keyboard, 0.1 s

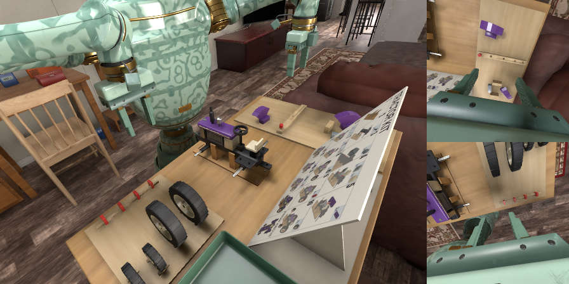R -201 266 428, 0 100 0, -68 0 -73, 47. L 258 273 720, 0 100 0, 67 0 74, 81. Base. Camera 498, -6 61 79, 100 9 0

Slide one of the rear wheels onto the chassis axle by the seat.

B 3 7 0.5
